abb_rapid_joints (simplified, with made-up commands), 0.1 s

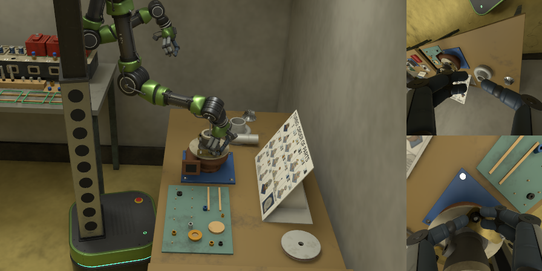R joints 36 1 88 33 -76 107, 436 -418 116, -7 -5 -100, -84 -54 8, 18, tips 0 -18 129, 12 17 131, -12 17 130. L joints 0 -25 142 0 -88 -116, 351 140 322, 13 -58 -81, 60 69 -40, 21, tips 0 19 129, 12 -18 131, -12 -19 130. Torso joints 830. Base. Camera -44 -1918 1184, 22 82 -53, 97 -24 4
T_ROB_R: MoveAbsJ [35.8,0.6,88.2,33.5,-76.5,107.0], v10, fine, tool0;
T_ROB_R: g_MoveTo 17.6;
T_ROB_R: Set_thumb [0.0,-17.6,128.8];
T_ROB_R: Set_index [11.5,17.4,130.6];
T_ROB_R: Set_middle [-11.5,16.8,130.4];
T_ROB_L: MoveAbsJ [0.1,-24.7,141.9,0.1,-88.2,-115.9], v10, fine, tool0;
T_ROB_L: g_MoveTo 20.6;
T_ROB_L: Set_thumb [0.0,19.3,129.3];
T_ROB_L: Set_index [11.5,-18.2,130.6];
T_ROB_L: Set_middle [-11.5,-18.5,130.1];
Set_torso [830.4];
Set_base [0.0,0.0,0.0];

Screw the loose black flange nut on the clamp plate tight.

T_ROB_R: MoveAbsJ [35.9,0.6,88.1,33.5,-76.5,106.9], v10, fine, tool0;
T_ROB_R: g_MoveTo 8.8;
T_ROB_R: Set_thumb [0.0,-13.6,129.8];
T_ROB_R: Set_index [11.5,12.4,130.6];
T_ROB_R: Set_middle [-11.5,11.8,130.4];
T_ROB_L: MoveAbsJ [0.0,-24.7,141.9,0.1,-88.2,-115.9], v10, fine, tool0;
T_ROB_L: g_MoveTo 20.7;
T_ROB_L: Set_thumb [0.0,19.2,129.4];
T_ROB_L: Set_index [11.5,-18.8,130.5];
T_ROB_L: Set_middle [-11.5,-18.4,130.2];
Set_base [-0.2,-0.1,0.0];
